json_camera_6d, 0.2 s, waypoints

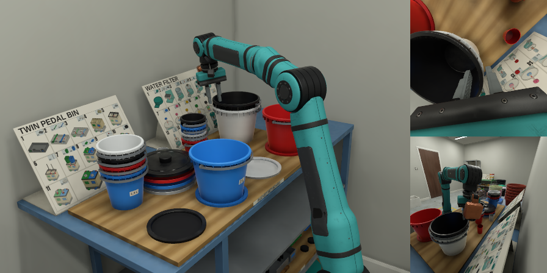R 39 -151 1774, 16 91 39, -95 25 -19, 30. Camera 722, -4 -93 -37
{"arm": {"position": [0.039, -0.151, 1.774], "rotation": [0.267, 0.345, -0.900, -0.951, 0.247, -0.188], "gripper": 0.030}}

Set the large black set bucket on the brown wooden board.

{"arm": {"position": [0.039, -0.138, 1.778], "rotation": [0.267, 0.347, -0.899, -0.951, 0.246, -0.187], "gripper": 0.030}}
